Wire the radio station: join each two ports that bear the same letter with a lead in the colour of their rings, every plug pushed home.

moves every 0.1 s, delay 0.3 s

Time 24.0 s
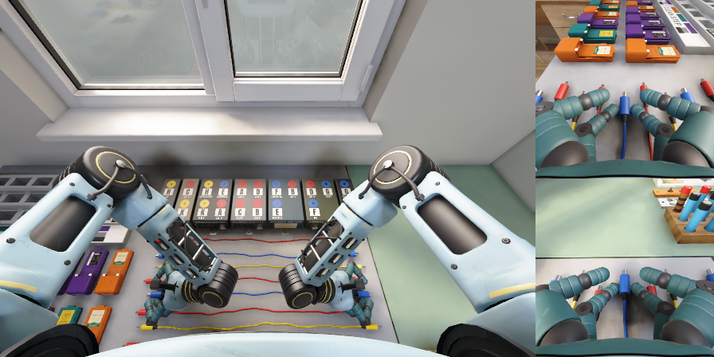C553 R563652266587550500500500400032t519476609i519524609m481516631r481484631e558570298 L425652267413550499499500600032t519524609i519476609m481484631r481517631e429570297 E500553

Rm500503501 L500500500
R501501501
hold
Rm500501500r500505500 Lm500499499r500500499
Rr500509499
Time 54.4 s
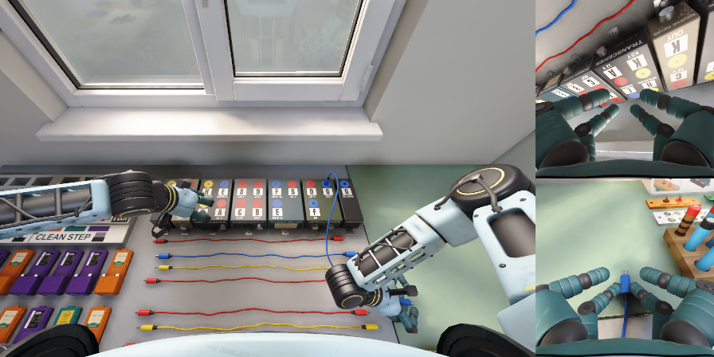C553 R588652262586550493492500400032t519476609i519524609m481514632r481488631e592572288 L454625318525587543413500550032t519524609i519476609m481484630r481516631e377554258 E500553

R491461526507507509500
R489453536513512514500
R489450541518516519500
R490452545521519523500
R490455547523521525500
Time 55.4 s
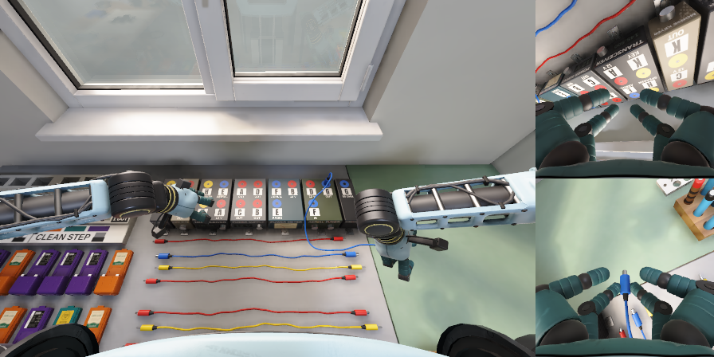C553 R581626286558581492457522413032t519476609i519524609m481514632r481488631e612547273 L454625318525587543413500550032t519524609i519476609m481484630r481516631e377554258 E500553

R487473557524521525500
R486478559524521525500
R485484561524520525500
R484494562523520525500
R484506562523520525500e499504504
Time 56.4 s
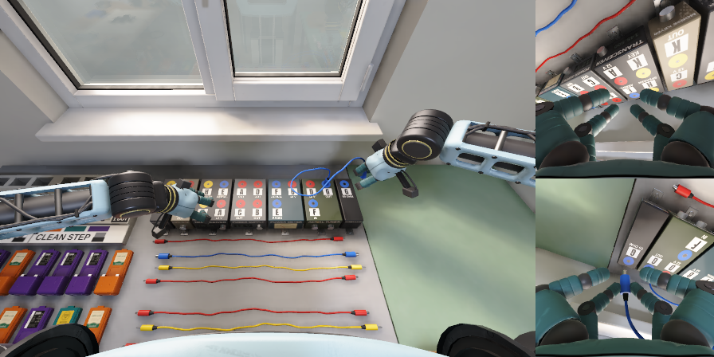C553 R569615334500594534406511469032t519476609i519524609m481514632r481488631e620544261 L454625318525587543413500550032t519524609i519476609m481484630r481516631e377554258 E500553

R497533503
R498519499
R499511498501501501500
hold
hold
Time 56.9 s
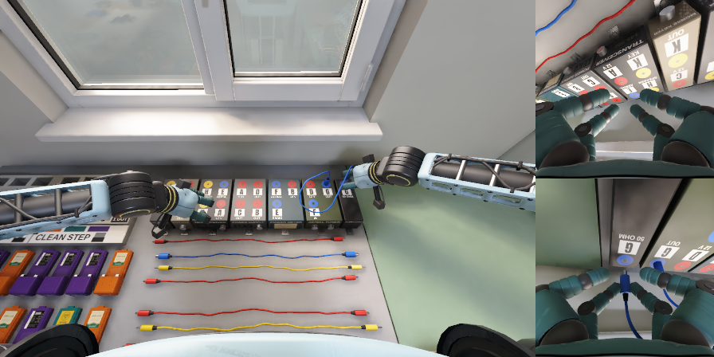C553 R566633343490587549402499482032t519476609i519524609m481514632r481488631e618551265 L454625318525587543413500550032t519524609i519476609m481484630r481516631e377554258 E500553

R500501499
hold
hold
hold
hold
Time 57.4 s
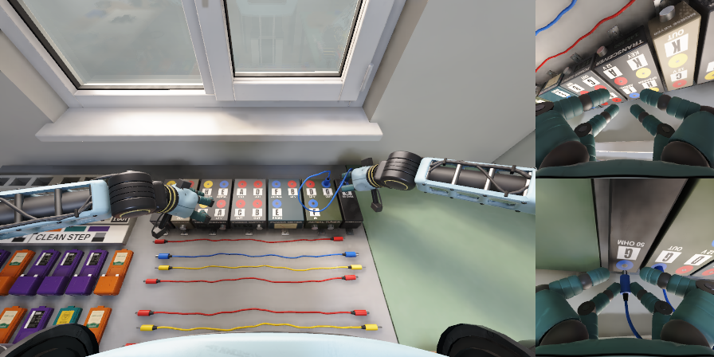C553 R566635343490587549401498483032t519476609i519524609m481514632r481488631e618552265 L454625318525587543413500550032t519524609i519476609m481484630r481516631e377554258 E500553

hold
R500500499
R500503498
R500505497501500500500
R500507497
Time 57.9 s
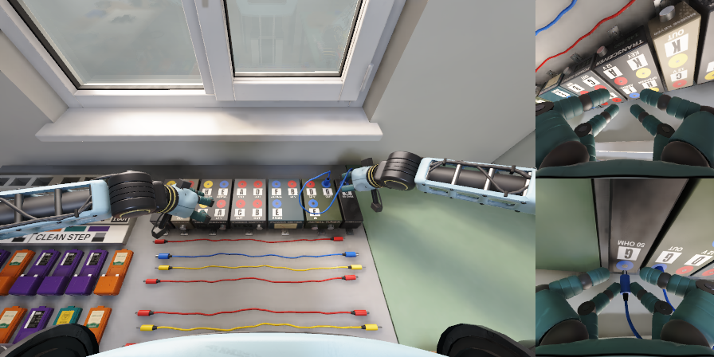C553 R566635343490587549401498483032t519476609i519524609m481514632r481488631e618552265 L454625318525587543413500550032t519524609i519476609m481484630r481516631e377554258 E500553

R500508497
R500506497
R500504497
R499503498
R498502500
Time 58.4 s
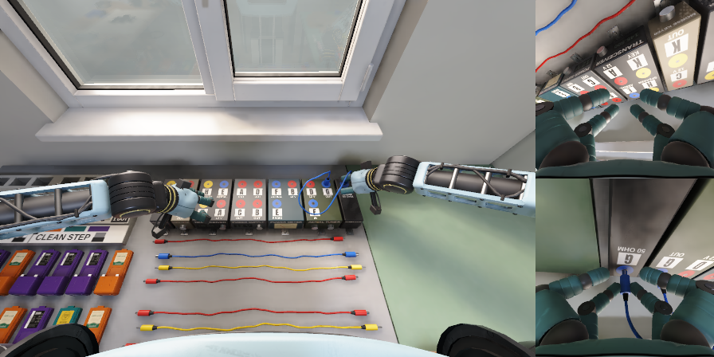C553 R566637342490586550402498483032t519476609i519524609m481514632r481488631e618553265 L454625318525587543413500550032t519524609i519476609m481484630r481516631e377554258 E500553

R499502502
R500502502
R502502501
R503502499
R502502498
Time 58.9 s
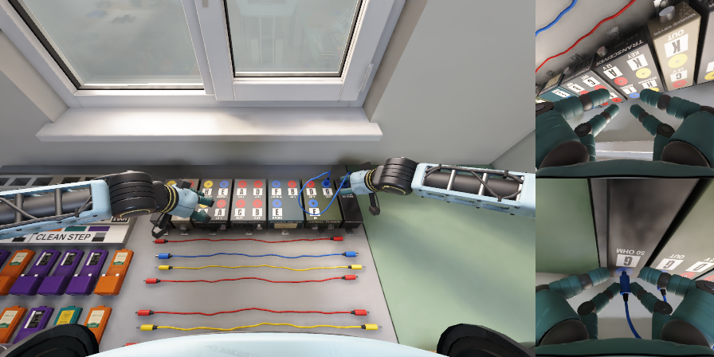C553 R566638342490586550402498483032t519476609i519524609m481514632r481487631e617554266 L454625318525587543413500550032t519524609i519476609m481484630r481516631e377554258 E500553

R500502498500500500500
hold
hold
R500501499
hold
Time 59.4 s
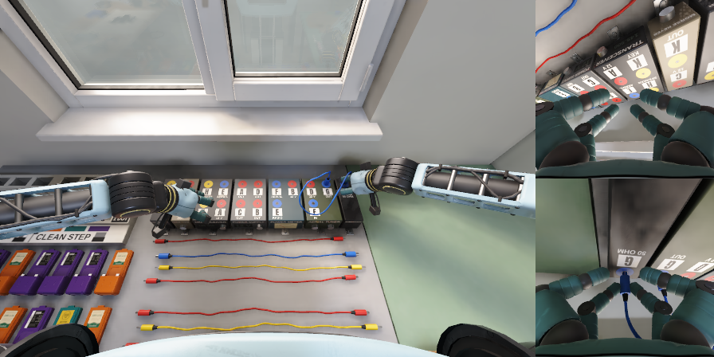C553 R566638343490586550402498483032t519476609i519524609m481514632r481487631e618554266 L454625318525587543413500550032t519524609i519476609m481484630r481516631e377554258 E500553

hold
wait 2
R500505499
R500508499500500501500
R500509499
R501507499
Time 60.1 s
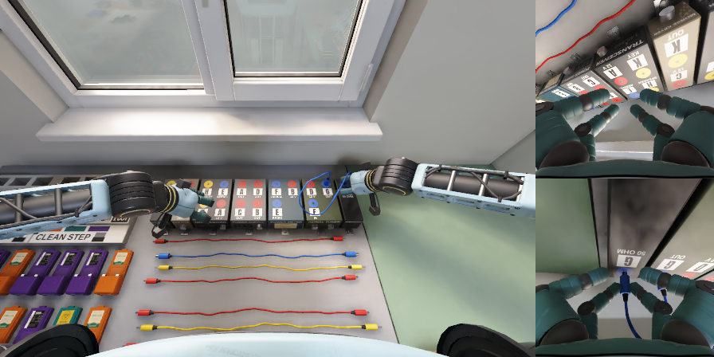C553 R566638342490586550402498483032t519476609i519524609m481514632r481487631e617554266 L454625318525587543413500550032t519524609i519476609m481484630r481516631e377554258 E500553

R501502499
R501499499
R501498499
hold
hold
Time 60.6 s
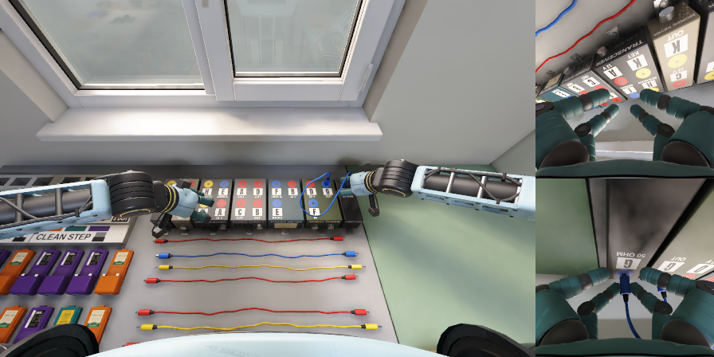C553 R566639343489585551402497483032t519476609i519524609m481514632r481487631e618554266 L454625318525587543413500550032t519524609i519476609m481484630r481516631e377554259 E500553

hold
hold
Rm500501500r500497500
Rm500507500r500491500
Rm500509500r500487499
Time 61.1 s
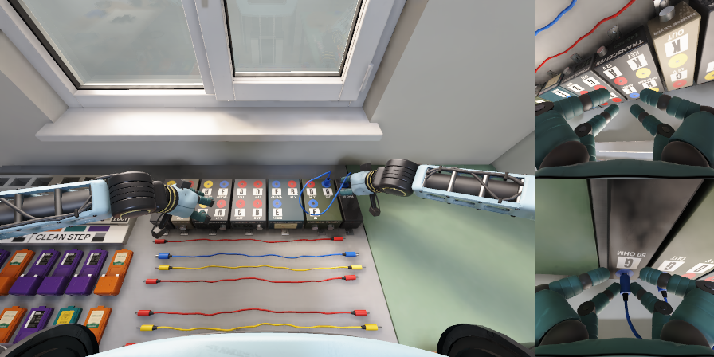C553 R566639342489586550402497483032t519476609i519524609m481514632r481487631e618554265 L454625318525587543413500550032t519524609i519476609m481484630r481516631e377554258 E500553

Rm500509499
Rm500502500r500499500
Rm500498499r500504500
Rr500506500
Rm500497499r500504500
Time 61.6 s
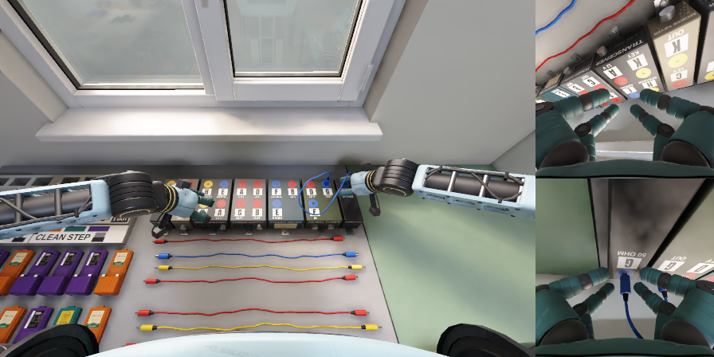C553 R566639342489586550402497483032t519476609i519524609m481522632r481476631e618554265 L454625318525587543413500550032t519524609i519476609m481484630r481516631e377554258 E500553

Rm500498500
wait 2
R499497499500500499500
R499494500501500498500
R499491500
R500490500502500498500
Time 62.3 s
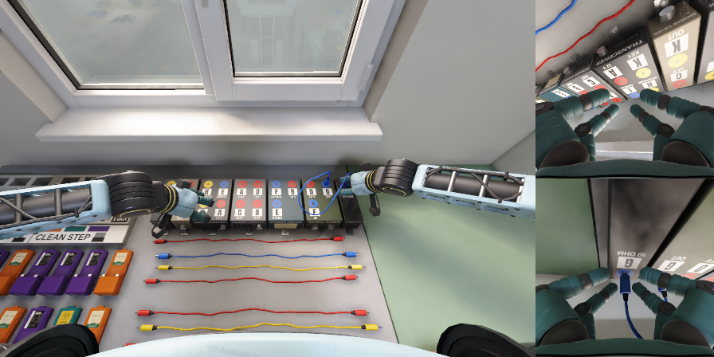C553 R566639342489586550402497483032t519476609i519524609m481518631r481482631e618554265 L454625318525587543413500550032t519524609i519476609m481484630r481516631e377554258 E500553

R500492500
hold
R500497499500500499500
hold
hold
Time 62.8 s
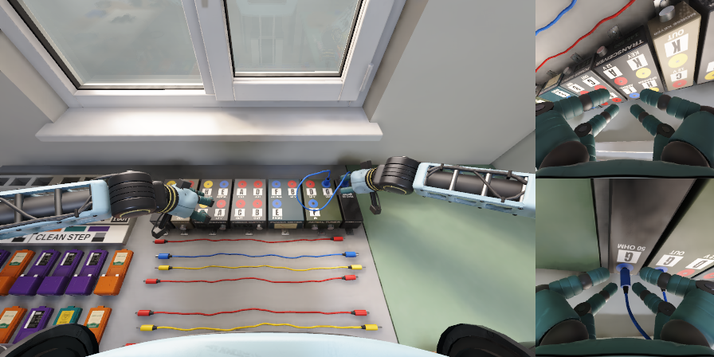C553 R566636342491585552402500483032t519476609i519524609m481518631r481482631e618553265 L454625318525587543413500550032t519524609i519476609m481484630r481516631e377554258 E500553

hold
hold
hold
Rm500490500r500510500
Rm500485497r500515497
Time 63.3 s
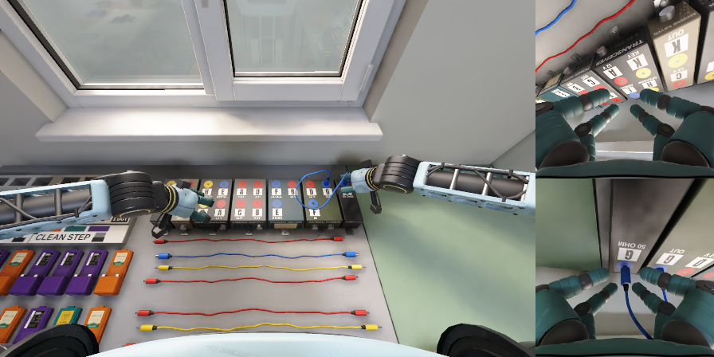C553 R566635342491585551402501483032t519476609i519524609m481518631r481482631e618553265 L454625318525587543413500550032t519524609i519476609m481484630r481516631e377554258 E500553

Rr500514497
R500500499m500485494r500511496
Rm500481490r500515494
Rm500479488r500518492
Rm500480489
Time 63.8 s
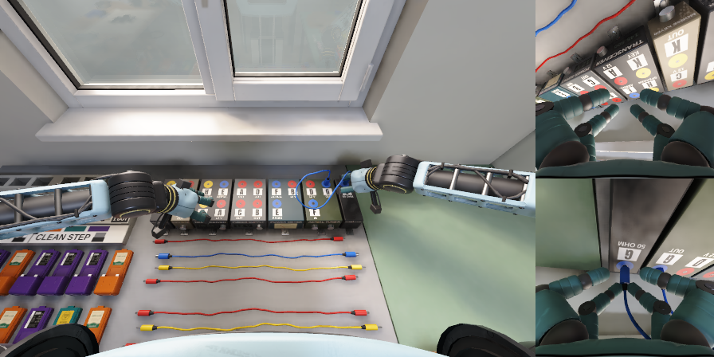C553 R566635342491585552402501482032t519476609i519524609m481510631r481490630e618553265 L454625318525587543413500550032t519524609i519476609m481484630r481516631e377554258 E500553

Rm500481490
hold
hold
R501504500498500502500
R501508501496500503500
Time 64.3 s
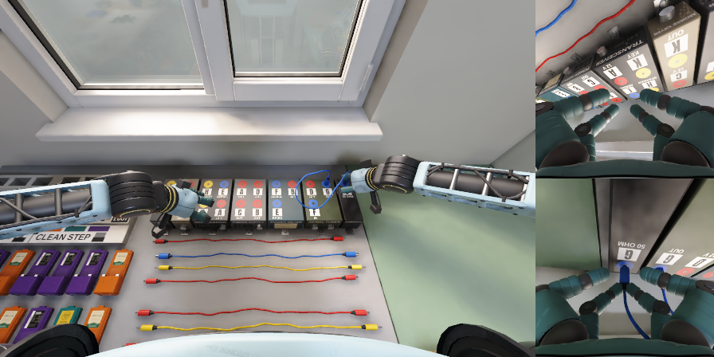C553 R566635343491585552402501483032t519476609i519524609m481508630r481491630e618553265 L454625318525587543413500550032t519524609i519476609m481484630r481516631e377554258 E500553

R501513500496500503500
R501517499
R501519499
R501520499
R502517500
R501517500
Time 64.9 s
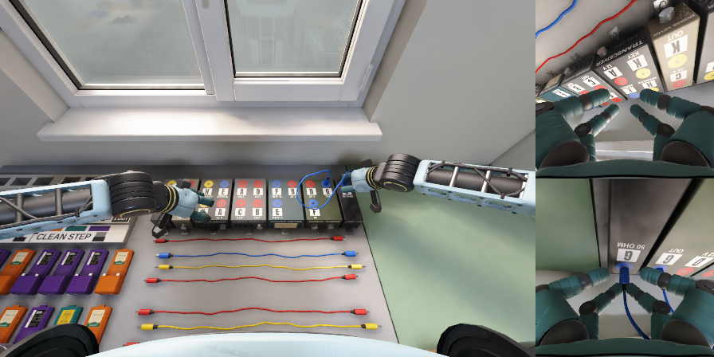C553 R566636344489586550402498482032t519476609i519524609m481508630r481491630e618554266 L454625319525587543413500550032t519524609i519476609m481484630r481516631e377554259 E500553

hold
R502515499
R502508498
R502501497
R502499497
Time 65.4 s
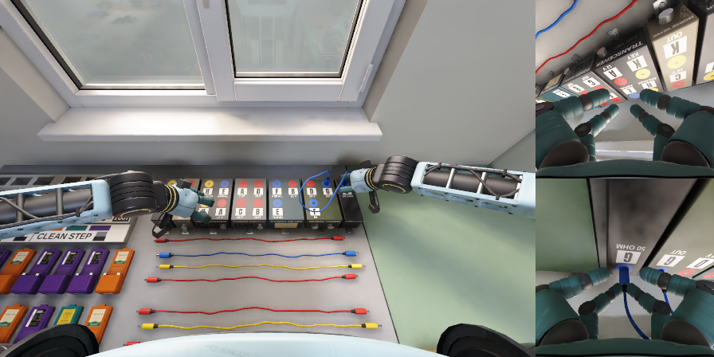C553 R566638345489585551402498482032t519476609i519524609m481508629r481491629e618554268 L454625319525587543413500550032t519524609i519476609m481484630r481516631e377554260 E500553

hold
hold
hold
hold
hold
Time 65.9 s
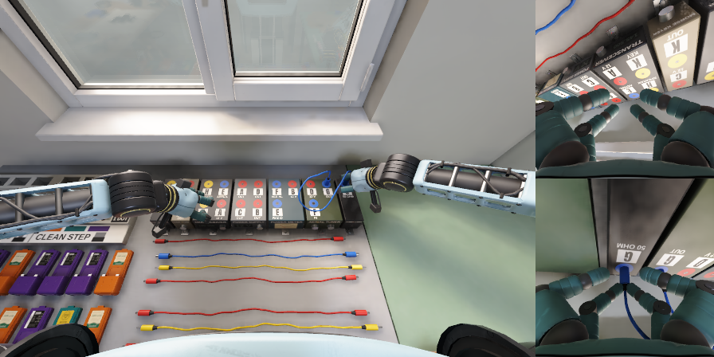C553 R566637343489586549402497482032t519476609i519524609m481509630r481491630e618553265 L454625318525587543413500550032t519524609i519476609m481484630r481516631e377554258 E500553

Rm500509500r500491500
Rm500513499r500487499
Rm500511498r500489498
Rm500511498r500490499
Rm500501501r500500501
Rm500496502r500503502
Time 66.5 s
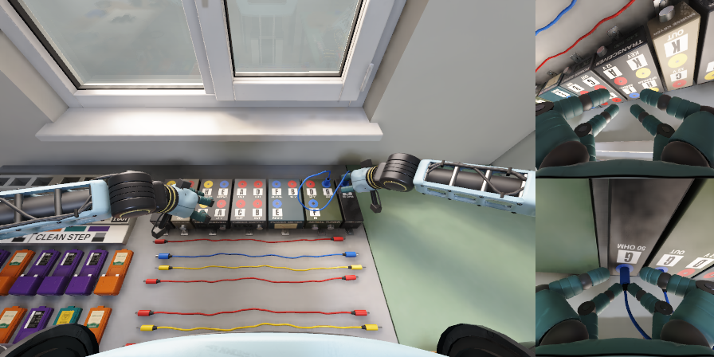C553 R566637343489587548402497483032t519476609i519524609m481514630r481487630e618553265 L454625318525587543413500550032t519524609i519476609m481484630r481516631e377554258 E500553

Rr500505502
Rm500495501r500504501
Rm500497501
hold
hold
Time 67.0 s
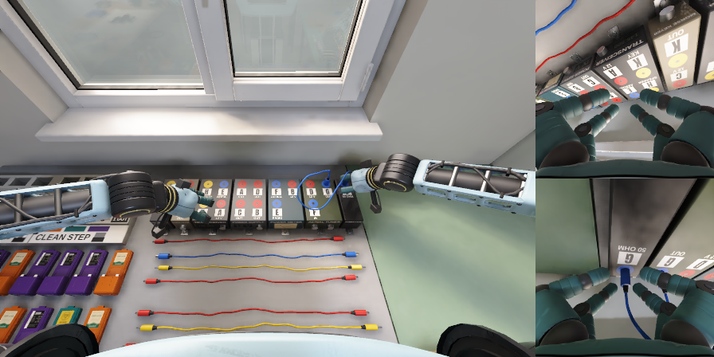C553 R566637343489587548402497483032t519476609i519524609m481518630r481482630e617553266 L454625318525587543413500550032t519524609i519476609m481484630r481516631e377554258 E500553

hold
hold
hold
hold
R500494499e500495501 L500493499
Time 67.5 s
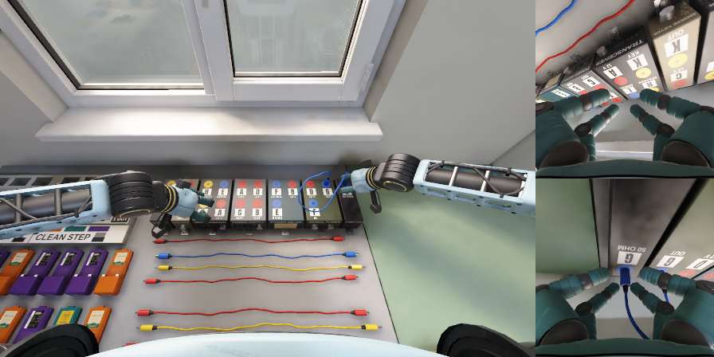C553 R566637343489587548402497483032t519476609i519524609m481515631r481485631e617553266 L454625318525587543413500550032t519524609i519476609m481484630r481516631e377554258 E500553

R500487498 L499486498
R499473494 L498471496500501501500
R498463488 L497458494498502504500
R497459478 L495450491493507512500e503480505
R496464470 L492448487488512521500e510473520
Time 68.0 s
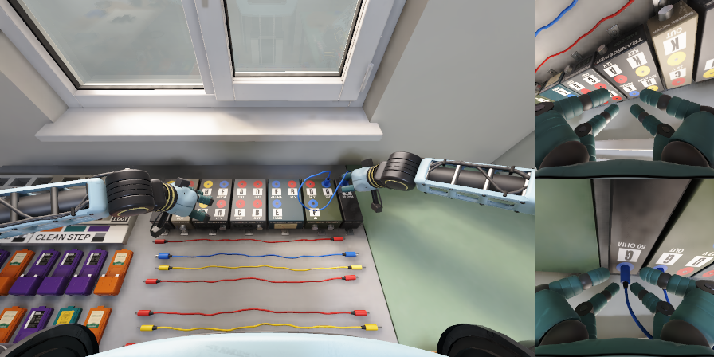C553 R566635343489587548402497483032t519476609i519524609m481515631r481485631e618552265 L453622318525587543413500550032t519524609i519476609m481484630r481516631e376554257 E500553

R496473464 L489452482484516528500
R495483461499499499500 L486459477481518531500
R495490459496496496500 L483472472480519533500
R495495458492492491500 L481485469480519533500
R496498458487487484500 L481498468480519533500
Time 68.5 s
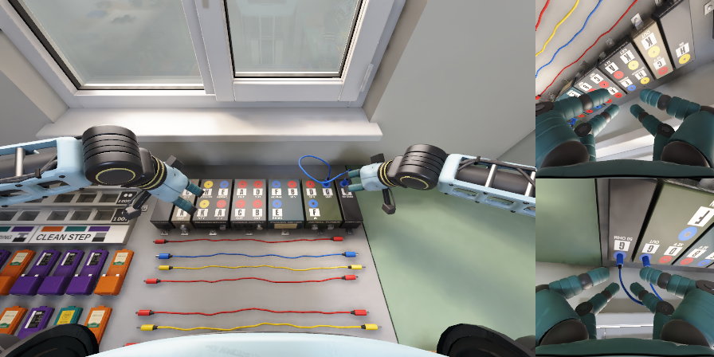C553 R565622333489587549402497483032t519476609i519524609m481515631r481485631e622550256 L450604314509595530421488561032t519524609i519476609m481484630r481516631e377547260 E500553

R496501459482482479500 L482508469481519533500
R496503461479479475500 L484515472481519533500e533491538
R496504462477477473500e483485540 L485520474481519533500e538490539
R496506463477476472500e477483547 L487523475481518532500e545488540
R496507464477476472500 L487525476481518532500e552487540
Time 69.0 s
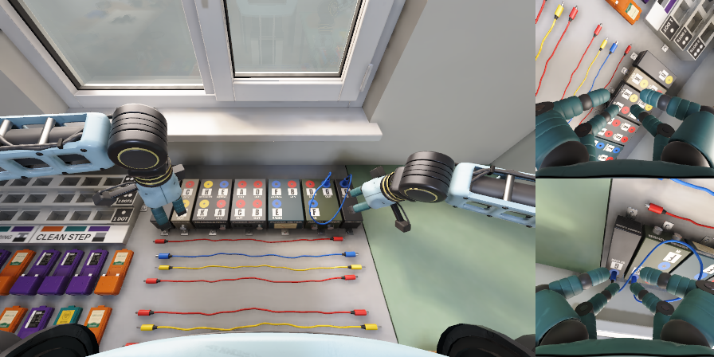C553 R563620317498594535406510468032t519476609i519524609m481515631r481485631e624550252 L442601302471595507448478583032t519524609i519476609m481484630r481516631e385539272 E500553

R495508465477476472500 L488526477482518532500e557496540
R494509466477477472500 L489528478482518531500e562503538
R493511466477477471500 L489529478483517529500e562511533
R492512467477477471500 L488531478485515525500e555521526
R491514467477476472500 L486531478489511518500e539524518
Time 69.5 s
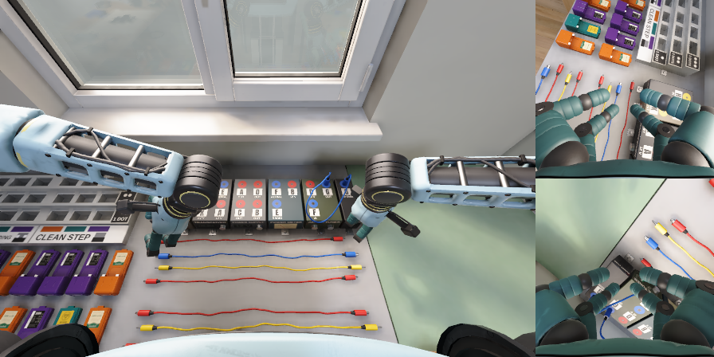C553 R562623302527596510429527435032t519476609i519524609m481515631r481485631e615544268 L436610292432574497480485597032t519524609i519476609m481484630r481516631e403535287 E500553

R490514468478476472500 L485532478494506511500
R489516468478477473500 L484532477497503505500
R489519469478477473500 L483533477
R488523468478478473500 L481535478
R489526469480479475500e426536516 L480537479e492530499
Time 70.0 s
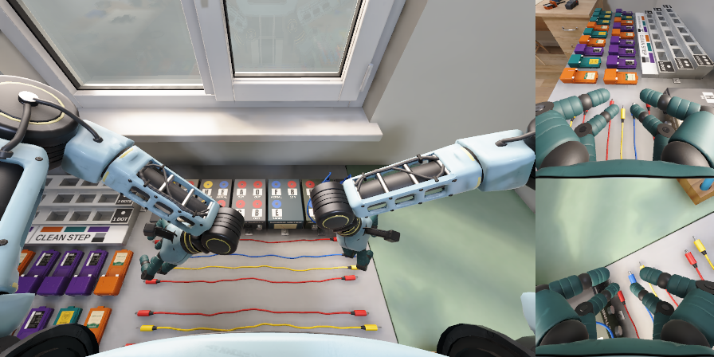C553 R560628289562579496465523409032t519476609i519524609m481515631r481485631e594545289 L431622283414551500499499600032t519524609i519476609m481484630r481516631e422543297 E500553

R490529472485484481500e437533508 L481537482e493531498
R492530477490489488500e453529502 L484536486e494529497
R495526485 L489529491
R498520491 L494521495
R500512496 L498512498
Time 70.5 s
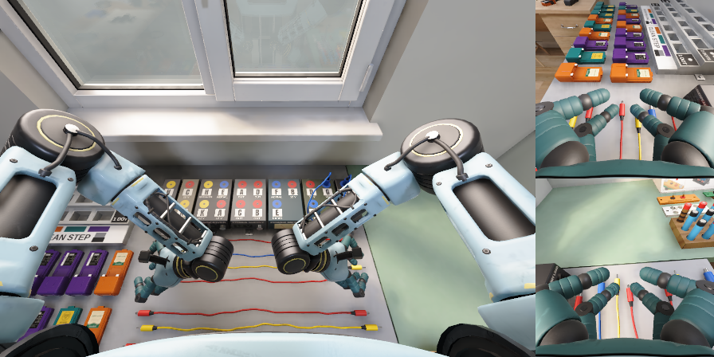C553 R557637277585552499497503400032t519476609i519524609m481515631r481485631e567559299 L424636275413550500500500600032t519524609i519476609m481484630r481516631e423554298 E500553

hold
hold
hold
hold
R502503501 L499502500
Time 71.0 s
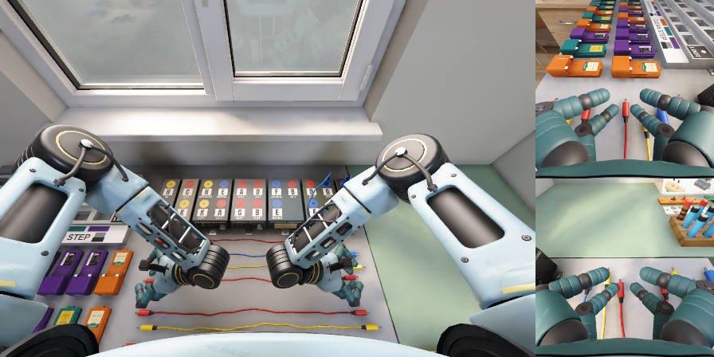C553 R555643275587550500500500400032t519476609i519524609m481515631r481485631e560565298 L421643274413550500500500600032t519524609i519476609m481484630r481516631e422560297 E500553

R503506504500498500500 L497506501
R504512505500497500500 L495512501e496510497
R503517505500496500500 L495517501e495514496
R502519503 L496518500e497516496
R501518501 L498517500e500514497
R501514500501499501500 L500513500e501511498
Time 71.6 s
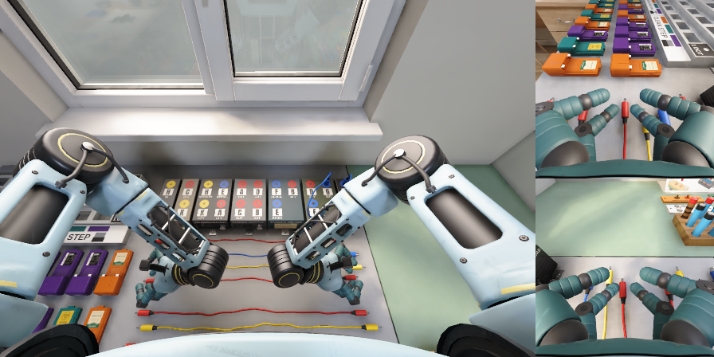C553 R556646276587550502502500400032t519476609i519524609m481515631r481485631e559566298 L420646275413550500500500600032t519524609i519476609m481484630r481516631e422561297 E500553

R501509499 L501509499
hold
R500502499 L500502499
Lr500500501
Lm500501501
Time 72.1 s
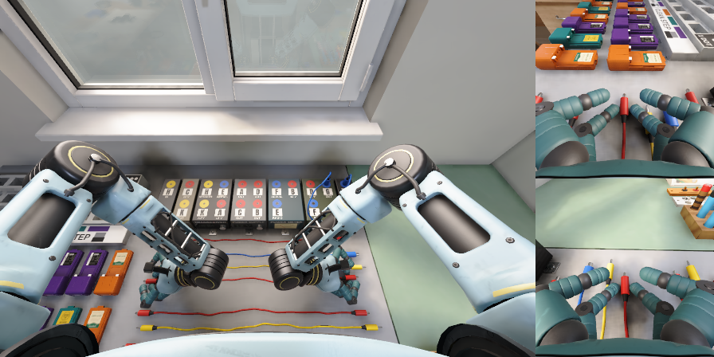C553 R557652277587550504504500400032t519476609i519524609m481515631r481485631e558570297 L419652275413550500500500600032t519524609i519476609m481484630r481516631e422567296 E500553

Rm500501500 Lr500500502
Lm500502502r500501502
R500501499500500500500m500502500 Lm500518494r500482494
Lm500521492r500478491
Rr500500501 Lm500517492r500480491
Rm500502501 Lm499516493r499483492
Lm499516493r499483492
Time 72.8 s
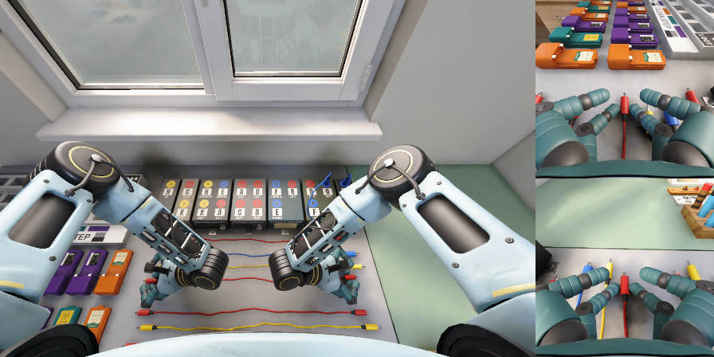C553 R557652277586550504504500400032t519476609i519524609m481515631r481485631e558570297 L419652275413550500500500600032t519524609i519476609m481487632r481513632e421567296 E500553

Rm500502501 Lm499516493r499483492
Lm499516493r498483492
Lm499516493r498483492
Lm499516493r498483492
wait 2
Rm500482493r500518493
Rm500480492r500519492
Rm500483493r500517493
Rr499514494
Rr499514494
Rr499514494
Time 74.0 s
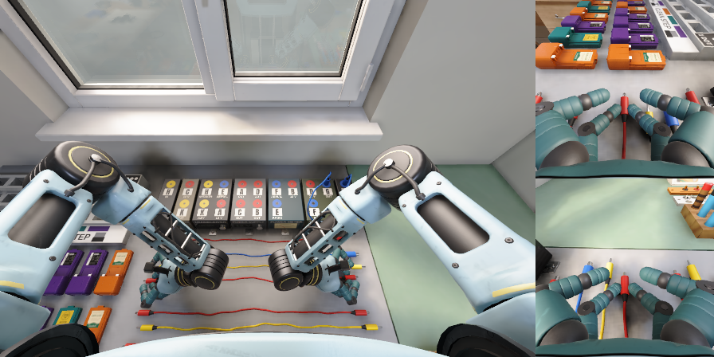C553 R557652277587550504504500400032t519476609i519524609m481512630r481488631e558570297 L419652275413550500500500600032t519524609i519476609m481488631r481511631e421567296 E500553

Rr498514494
Rr498514494
Rr498514494
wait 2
Rm500507500r500495500
Rm500511499r500492500
Rm500513499r500490500
R500500500m500513499r500490500
Rm500504500r500491501
Rm500496501r500496502
Rm500492501r500502502
